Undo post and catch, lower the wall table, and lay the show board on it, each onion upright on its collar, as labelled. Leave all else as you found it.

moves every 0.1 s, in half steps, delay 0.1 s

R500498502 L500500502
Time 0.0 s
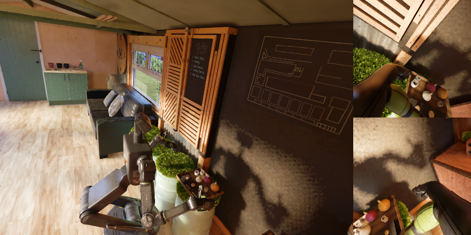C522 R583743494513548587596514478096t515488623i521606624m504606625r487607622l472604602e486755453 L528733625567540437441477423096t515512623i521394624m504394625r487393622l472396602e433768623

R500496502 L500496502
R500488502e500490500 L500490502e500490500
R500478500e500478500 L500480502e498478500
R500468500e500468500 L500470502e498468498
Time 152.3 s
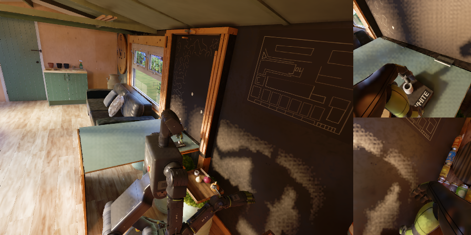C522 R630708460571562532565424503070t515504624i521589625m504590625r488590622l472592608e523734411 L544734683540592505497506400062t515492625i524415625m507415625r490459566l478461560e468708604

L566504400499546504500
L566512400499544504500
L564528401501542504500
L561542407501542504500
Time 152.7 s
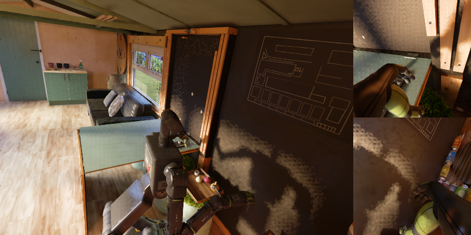C522 R630708460571562532565424503070t515504624i521589625m504590625r488590622l472592608e523734411 L558738661536593493464507407062t515492625i524415625m507415625r490459566l478461560e467710602

L556550412500538502500
L552556420500536502500
L545562429502532502500
L539566438502526502500
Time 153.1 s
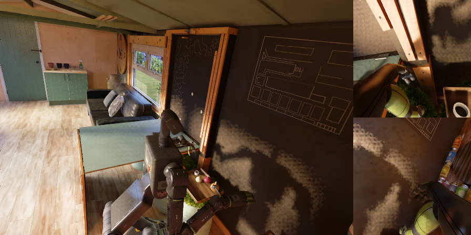C522 R630708460571562532565424503070t515504624i521589625m504590625r488590622l472592608e523734411 L570751643530594485440506420062t515492625i524415625m507415625r490459566l478461560e470715599

L536570443500524502500
L535572447500522502500
L531570449502520502500
L528562454502520500500
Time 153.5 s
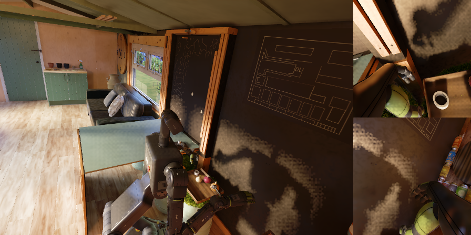C522 R630708460571562532565424503070t515504624i521589625m504590625r488590622l472592608e523734411 L577767631525595481427505431062t515492625i524415625m507415625r490459566l478461560e476719595

L520544465500514500500
L514526478500508500500
hold
L500502498
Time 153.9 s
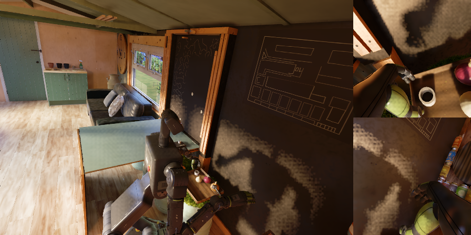C522 R630708460571562532565424503070t515504624i521589625m504590625r488590622l472592608e523734411 L580774626523595479422505437062t515492625i524415625m507415625r490459566l478461560e480721593

L498498500500500500500
hold
L500498498
L505508493
L513518484
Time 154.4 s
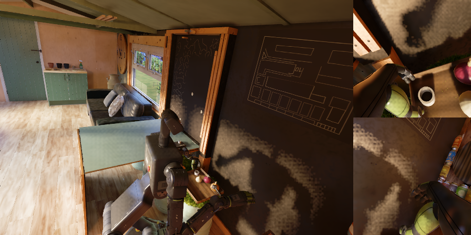C522 R630708460571562532565424503070t515504624i521589625m504590625r488590622l472592608e523734411 L581775626523595479422505437062t515492625i524415625m507415625r490459566l478461560e480722593

L516530478
L516538478
L509540483500502500500
L503532492
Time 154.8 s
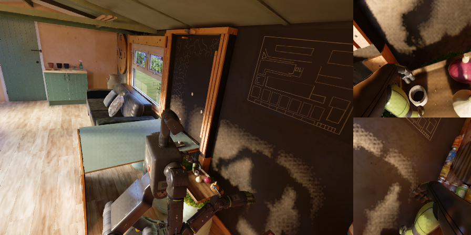C522 R630708460571562532565424503070t515504624i521589625m504590625r488590622l472592608e523734411 L584783622522595478422504438062t515492625i524415625m507415625r490459566l478461560e484724589

L500522500
L500512500
L500504500
hold
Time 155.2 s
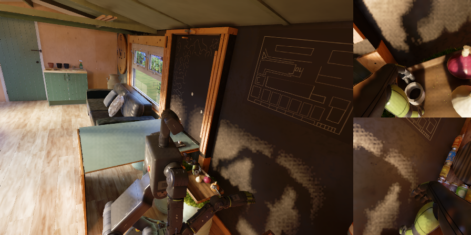C522 R630708460571562532565424503070t515504624i521589625m504590625r488590622l472592608e523734411 L584787622523595478422505438062t515492625i524415625m507415625r490459566l478461560e485725588

hold
Lt500494500i500506500m500505500
hold
Lm500505500
Lt500496500i500505500m500505500
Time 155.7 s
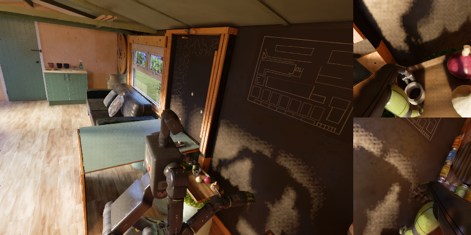C522 R630708460571562532565424503070t515504624i521589625m504590625r488590622l472592608e523734411 L584787622523595478422505438051t515487625i524421625m507419625r490459566l478461560e485725588

Lt500496500i500505500m500505500
Lt500496500i500505500m500505500
Lt500496500i500505500m500505500
Lt500496500i500505500m500505500
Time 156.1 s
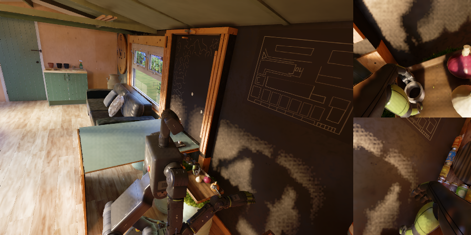C522 R630708460571562532565424503070t515504624i521589625m504590625r488590622l472592608e523734411 L584787622523595478422505438042t515483625i524426625m507425625r490459566l478461560e485725588

Lt500501500i500499500m500505500
Lt500495499i499501500m500501500
Lt500488498i499504499m500502499r500500497l501500498
Lt501483497i499507499m499504498
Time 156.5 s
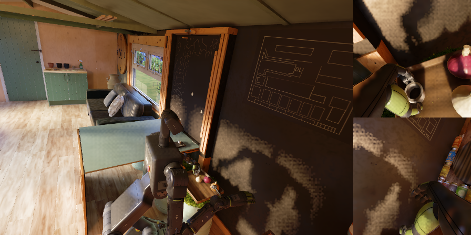C522 R630708460571562532565424503070t515504624i521589625m504590625r488590622l472592608e523734411 L584787622523595478422505438041t515482624i524426625m507426625r490459565l478461559e485725588

Lt501485498m499506498r500500497l501499497
Li499509499m500508498r500500497
Lr500500497l500500498
Lt501486497r500500497l500500498
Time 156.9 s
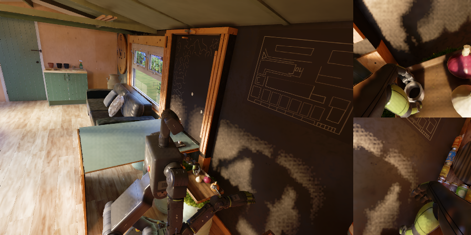C522 R630708460571562532565424503070t515504624i521589625m504590625r488590622l472592608e523734411 L584787622523595479422505438039t515482624i524427626m506427625r490459561l479460556e485725588

Lt501485497r500500497l500500498
hold
L500488498i499507498r500499497l500499498
L500476498
L498456500
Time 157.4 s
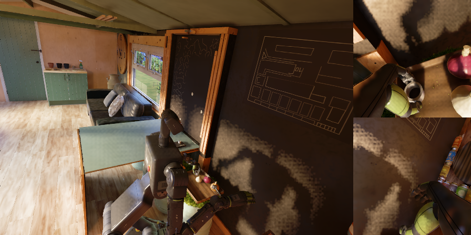C522 R630708460571562532565424503070t515504624i521589625m504590625r488590622l472592608e523734411 L584785622523595478422504438039t515482624i524428625m507427625r490459558l478459553e484725589

L495438503500498500500r499499499l500499498
L485426514500494500500
L470420523500490500500
L457414535500486500500
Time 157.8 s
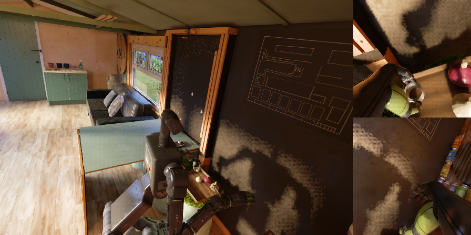C522 R630708460571562532565424503070t515504624i521589625m504590625r488590622l472592608e523734411 L582772624523595479424505435039t515482624i523427625m507427625r490458556l478458551e478722592

L450412542500482500500
L446416545500480500500
L441420547500480500500
L437428550500478502500
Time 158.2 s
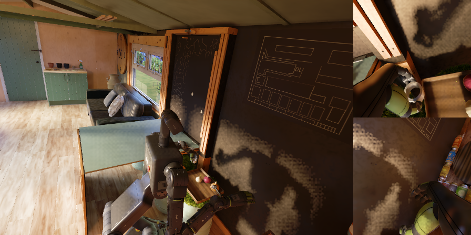C522 R630708460571562532565424503070t515504624i521589625m504590625r488590622l472592608e523734411 L570754633526595483434505425039t515482624i523427625m507427625r490458556l478458551e468716597

L434434556500476502500
L429444559500474500500
L426452562500474500500
L422460564502472502500
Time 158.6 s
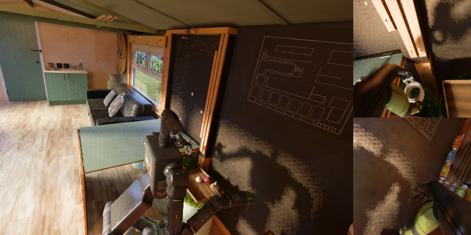C522 R630708460571562532565424503070t515504624i521589625m504590625r488590622l472592608e523734411 L555740645529595488449505414039t515482624i523427625m507427625r490458556l478458551e458710599

L420466565502472502500
L419478567500470500500
L419486569500470500500
L417494569502470502500
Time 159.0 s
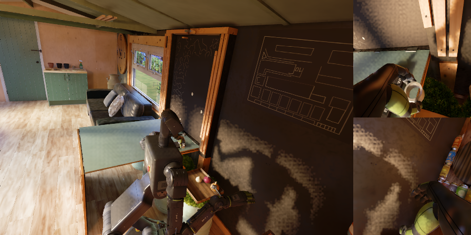C522 R630708460571562532565424503070t515504624i521589625m504590625r488590622l472592608e523734411 L538734660531595495469505405039t515482624i523427625m507427625r490458556l478458551e451708597

L419498567502470502500e481494495
L424502562502472502500
L427502559502474502500
L434502554502476500500t502485497m499507498r500499499
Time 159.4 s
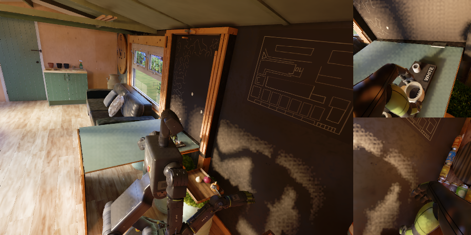C522 R630708460571562532565424503070t515504624i521589625m504590625r488590622l472592608e523734411 L520734675531595502490505401039t515482624i523427625m507427625r490458556l478458551e448707597

L441502549500478500500
L457502535500484500500
L476500520502490500500
L490500509502494502500
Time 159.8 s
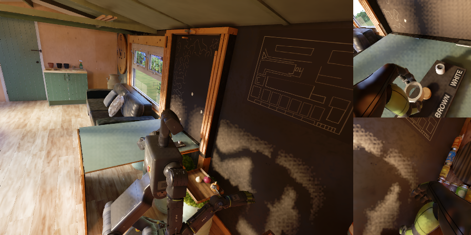C522 R630707460572562532565424503070t515504624i521589625m504590625r488590622l472592608e523734411 L509735685531595506504505400039t515481624i523427625m506427625r490457556l478458551e448707597

L498498502
hold
hold
L506502499
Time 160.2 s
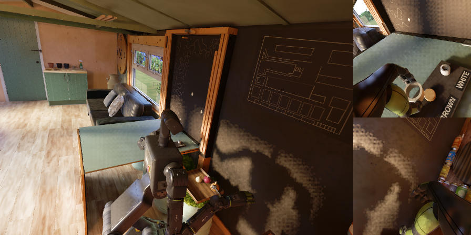C522 R630708460571562532565424503070t515504624i521589625m504590625r488590622l472592608e523734411 L508735686530595507506506400039t515481624i523427625m506427625r490457556l478458551e449707597

L513506498
L522512500
L530520501
L535524500500502500500
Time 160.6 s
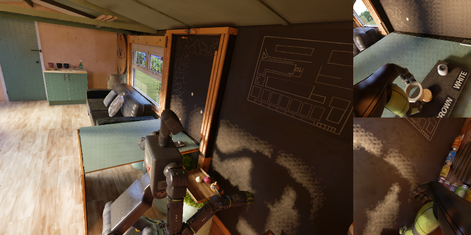C522 R630708460571562532565424503070t515504624i521589625m504590625r488590622l472592608e523734411 L512738686530595507505505400039t515481624i523427625m506427625r490457556l478458551e451708598

L533526499e517502507
L522522500e511500504
L508518499
L500514498
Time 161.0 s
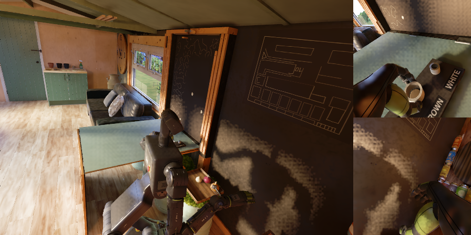C522 R630708460571562532565424503070t515504624i521589625m504590625r488590622l472592608e523734411 L517744686530595507505505400039t515481624i523427625m506427625r490457556l478458551e454709599

L500512498
L500508498
L500506498t500485498i500508499
L501504496
